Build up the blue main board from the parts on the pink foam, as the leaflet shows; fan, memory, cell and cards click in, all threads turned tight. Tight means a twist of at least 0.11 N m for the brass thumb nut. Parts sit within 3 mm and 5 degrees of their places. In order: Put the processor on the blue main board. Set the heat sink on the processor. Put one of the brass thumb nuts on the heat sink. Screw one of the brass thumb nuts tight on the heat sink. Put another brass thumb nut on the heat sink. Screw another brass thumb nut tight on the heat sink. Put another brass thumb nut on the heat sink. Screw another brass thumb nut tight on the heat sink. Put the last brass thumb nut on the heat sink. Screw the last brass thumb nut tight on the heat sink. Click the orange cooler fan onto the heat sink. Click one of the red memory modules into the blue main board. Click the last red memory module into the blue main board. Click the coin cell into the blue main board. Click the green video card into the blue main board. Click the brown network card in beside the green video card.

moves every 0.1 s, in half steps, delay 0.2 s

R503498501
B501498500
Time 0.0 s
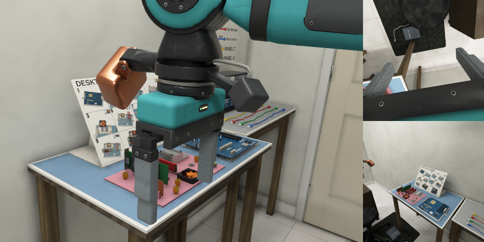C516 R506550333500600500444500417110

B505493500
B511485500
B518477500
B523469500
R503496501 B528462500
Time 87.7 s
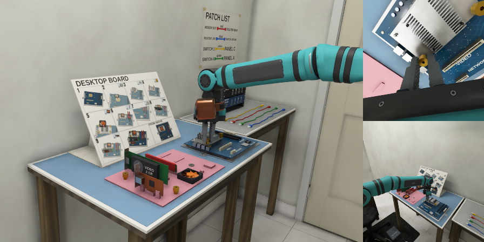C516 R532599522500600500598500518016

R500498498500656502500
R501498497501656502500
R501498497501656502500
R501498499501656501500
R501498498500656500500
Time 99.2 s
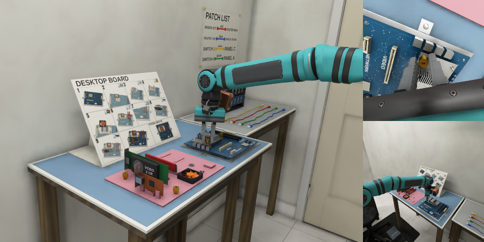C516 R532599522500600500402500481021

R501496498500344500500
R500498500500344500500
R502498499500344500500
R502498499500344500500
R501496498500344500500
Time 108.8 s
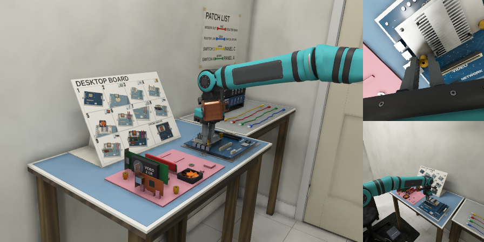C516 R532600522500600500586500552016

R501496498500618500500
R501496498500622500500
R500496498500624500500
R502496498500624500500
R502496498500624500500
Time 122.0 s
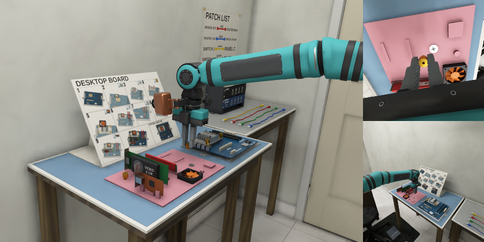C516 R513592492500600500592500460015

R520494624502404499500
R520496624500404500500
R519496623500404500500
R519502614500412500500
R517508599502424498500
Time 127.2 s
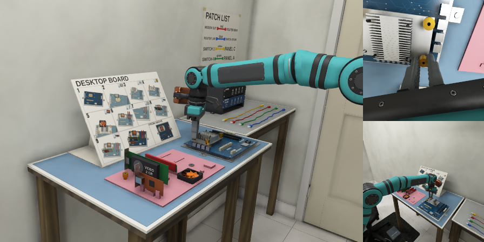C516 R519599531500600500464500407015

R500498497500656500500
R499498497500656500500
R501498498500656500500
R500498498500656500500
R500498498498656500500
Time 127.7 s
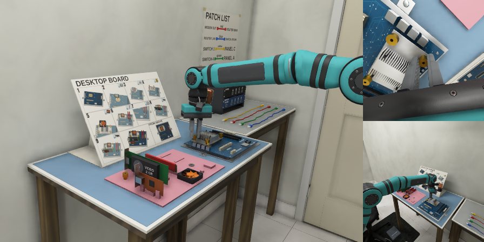C516 R519599531500600500400500492015

R501498498498656500500
R501498497498656501500
R500498497498656501500
R500496497499656501500
R501496498500656500500
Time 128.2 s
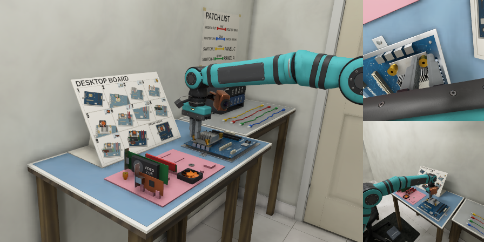C516 R519599531500600501433499574015

R501496498500656500500
R500496498500636500500
R502496498498594500500
hold
R501496497
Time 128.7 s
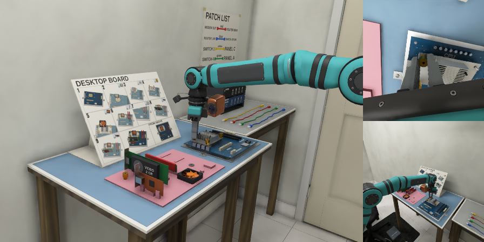C516 R519599531500600501534499594015

hold
hold
hold
R501496497501456502510
R501496497501410502506
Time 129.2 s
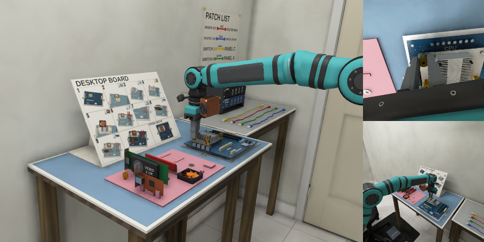C516 R519599531500600500547500588015

R501498497500370500500
R502500499500352500500
R502498498500346500500
R502496498502344500500
R501496498502344501500
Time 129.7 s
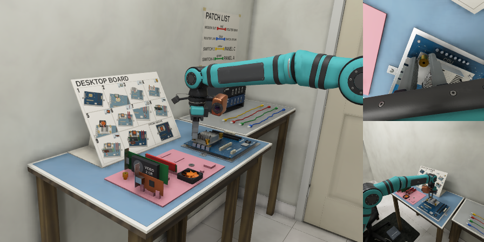C516 R519599531500600500486500599021

R501498498503344499500
R500498497501344498500
R500498497502344499500
R501496497500344500500
R502496499501344502500
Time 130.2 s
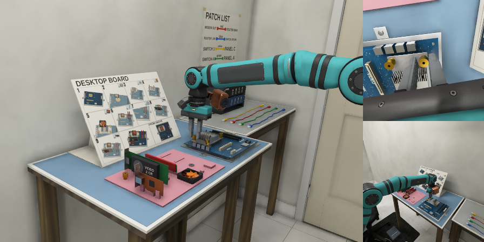C516 R519599531500600500405500531021

R502496500500344502500
R502498498502344502500
R501498498502344501500
R501498498502344501500
R501496498500344500500
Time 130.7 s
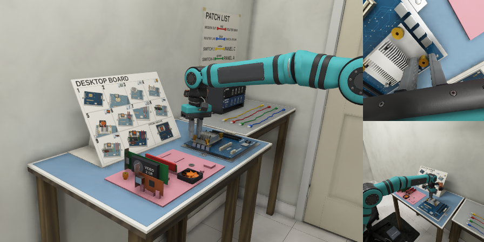C516 R519599531500600500424500435021

R502496499500344500500
R501496497500344500500
R500498498500344500500
R500498498500344500500
R500498498500344500500
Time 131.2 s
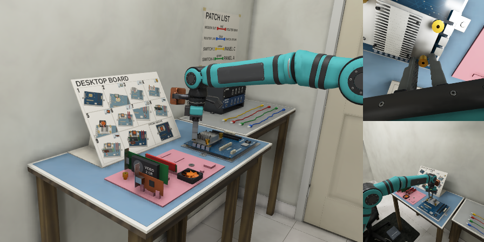C516 R519599531500600500505500400021

R501496498500344500500
R501496498500346500500
R501496499500346500500
R502498499499344498500
R502496499499344498500
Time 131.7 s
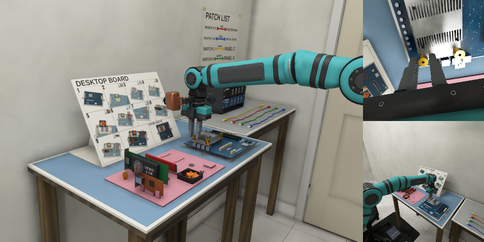C516 R519599531500600501592501461021

R502496498500344498500
R500496498498364500500
R500498498498408500500
R501498498500450500500
hold
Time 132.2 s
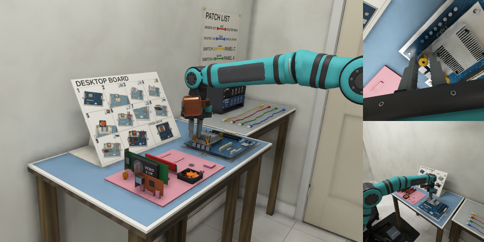C516 R519599531500600500586500551021

hold
hold
hold
R501496498498546499479
R501496498498590499500
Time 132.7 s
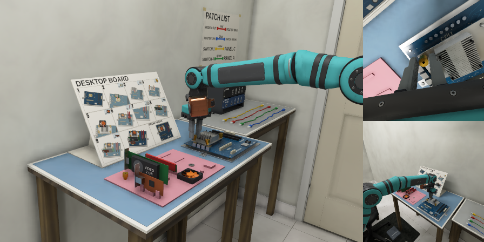C516 R519599531500600500581500558021

R501498498498630499500
R501498498500648500500
R501498498500654500500
R500498498502656500500
R500498498502656500500
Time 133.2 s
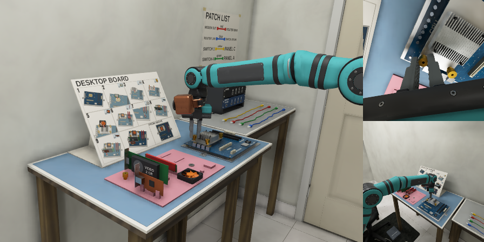C516 R519599531500600500599500489016

R501498497502656499500
R502498499500656500500
R501498499500656500500
R501498498500656500500
R501498498501656498500
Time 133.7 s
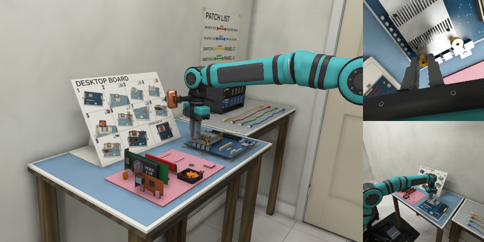C516 R519599531500600499542500409016

R502498498500656498500
R502498498500656498500
R502498498502656500500
R501498497502656499500
R502498496502656499500
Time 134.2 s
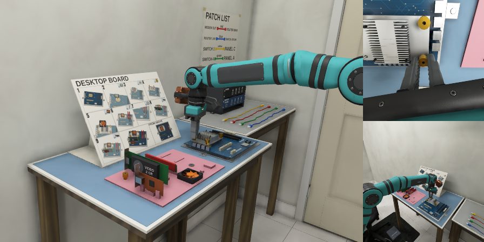C516 R519599531500600500445499416016

R501498496499656499500
R502498497498656499500
R501498496498656499500
R501498496498656500500
R502498496500656498500
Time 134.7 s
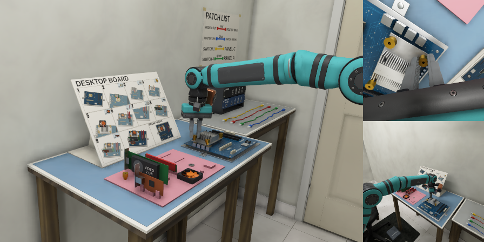C516 R519599531499600500400499503016

R501498496500656498500
R501498497499656498500
R500498497498656501500
R500498497499656502500
R499498497499656502500
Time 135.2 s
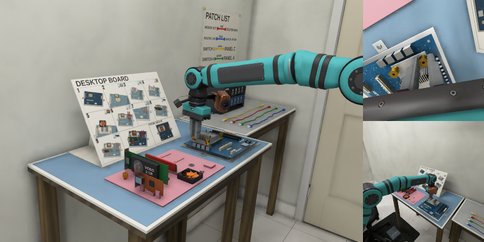C516 R519599531500600501441500581015

R499498498499656502500
R500498498500636502500
R500498498500592500500
R499498498500550500500
hold
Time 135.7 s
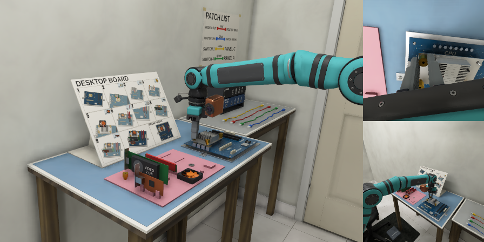C516 R519599531500600500540500592015

hold
hold
hold
hold
R499498498499454503510
R501498497499408503505
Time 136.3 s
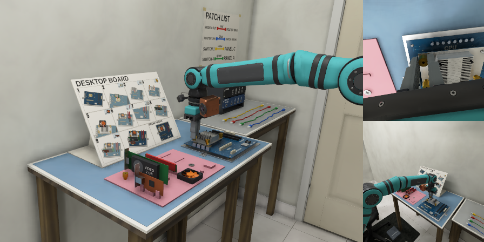C516 R519599531501600500548500588015

R501498497498368501500
R502498499500352500500
R502496498500346500500
R500496498502344500500
R500496498502344500500
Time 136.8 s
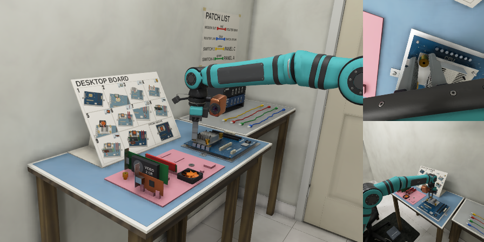C516 R519599531500600499496501600020

R501496498502344501500
R501498498500344500500
R502498499500344500500
R502498499500344500500
R501498498501344502500
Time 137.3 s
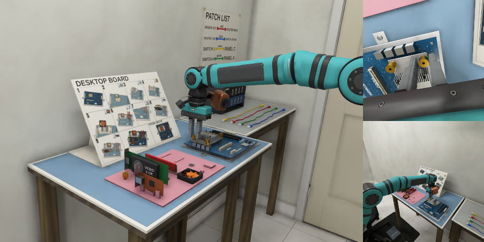C516 R519599531500600500409500540020

R502496498500344502500
R500496498502344502500
R501496498502344501500
R501498498502344501500
R501498499500344500500
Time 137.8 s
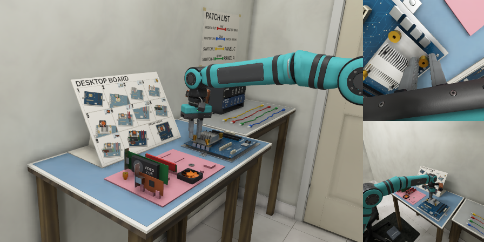C516 R519599531500600500418500443020

R502498499498344501500
R502496499498344501500
R502496498498344502500
R500496498500344502500
R500496498500344502500
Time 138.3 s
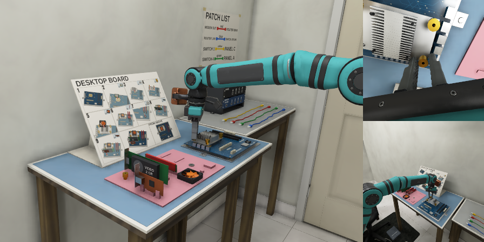C516 R519599531501600500505500400020

R501498498500344500500
R501498498500344500500
R501498499500344500500
R502496499500344500500
R501496497500344500500
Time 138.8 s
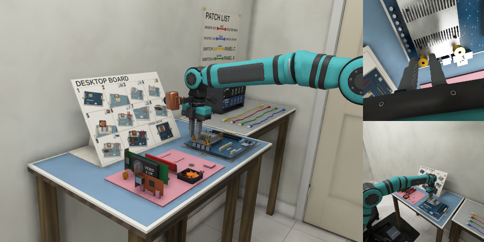C516 R519599531500600500582500443020

R502496498500346500500
R500496498500366498500
R500498498499408498500
hold
R501498498500480500500
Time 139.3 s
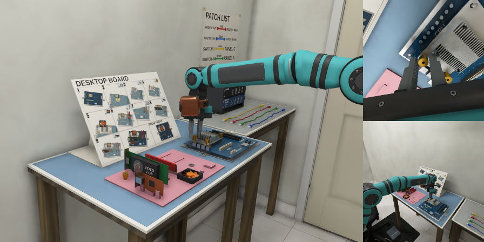C516 R519599531500600500589500546020

hold
hold
R501496498500500500500
hold
R501498498500520500479
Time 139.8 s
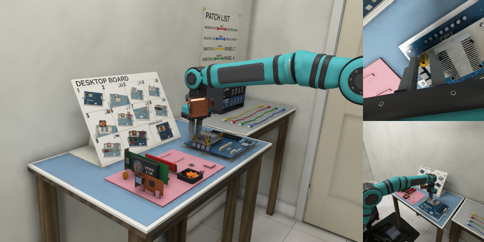C516 R519599531500600500582500558020

R501498498500564500500
R501498498500606500500
R501498498500636500500
R501498498500648500500
R500498498500654500500
R500498498500656500500
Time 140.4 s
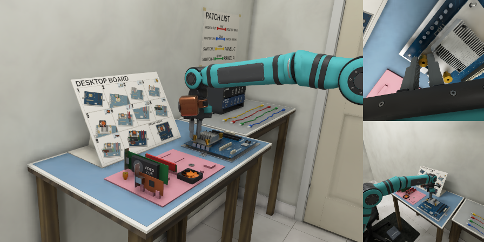C516 R519599531500600500599500511015

R502498498500656500500
R502498499500656500500
R502498499500656500500
R501498499500656500500
R501498498501656498500
